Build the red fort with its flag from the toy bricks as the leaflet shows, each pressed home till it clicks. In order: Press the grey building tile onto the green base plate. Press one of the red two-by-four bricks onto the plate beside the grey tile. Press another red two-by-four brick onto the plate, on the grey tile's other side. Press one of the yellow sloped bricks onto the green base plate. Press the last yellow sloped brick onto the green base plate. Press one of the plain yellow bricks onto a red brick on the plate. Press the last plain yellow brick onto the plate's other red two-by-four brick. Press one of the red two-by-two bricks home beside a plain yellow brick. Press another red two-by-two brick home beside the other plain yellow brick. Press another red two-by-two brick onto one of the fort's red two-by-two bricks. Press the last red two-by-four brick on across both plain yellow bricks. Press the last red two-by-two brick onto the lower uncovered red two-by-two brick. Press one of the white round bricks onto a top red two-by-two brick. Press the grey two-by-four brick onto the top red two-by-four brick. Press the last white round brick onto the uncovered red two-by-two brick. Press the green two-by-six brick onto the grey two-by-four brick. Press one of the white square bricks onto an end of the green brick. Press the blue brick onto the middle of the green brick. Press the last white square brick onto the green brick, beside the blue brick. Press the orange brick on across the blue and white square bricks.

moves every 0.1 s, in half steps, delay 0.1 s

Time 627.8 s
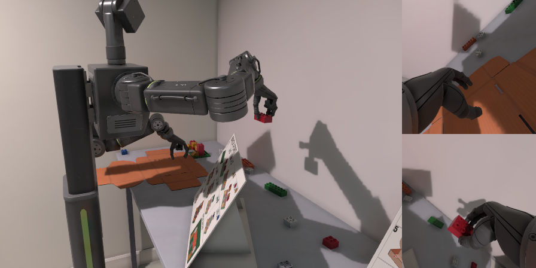C516 R553559518500600500591500542027t513519604i520558606m505558605r491535547l482535543e513530431 L470627601500600500409500458049t513492604i520430606m505430605r492466555l482467550e381605580

B488528583
B487527582
B487526580
B488526577
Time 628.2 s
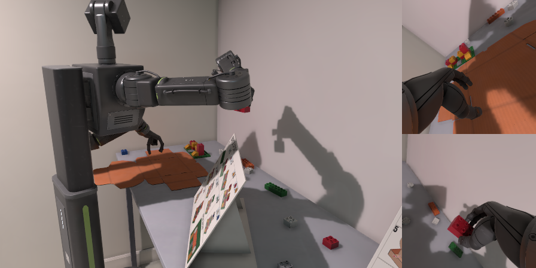C516 R539559561500600500578500563027t513519604i520558606m505558605r491535547l482535543e521530467 L438627621500600500423500437049t513492604i520430606m505430605r492466555l482467550e357605579

B489525574
B490523569
B491521564
B492519558
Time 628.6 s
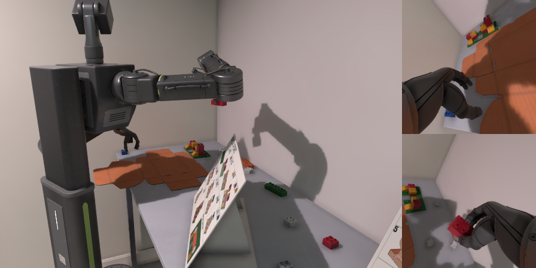C516 R518559594500600500562500578027t513519604i520558606m505558605r491535547l482535543e521530499 L406627631500600500438500421049t513492604i520430606m505430605r492466555l482467550e336605572

B493517551
B494515543
B495512535
B496509527
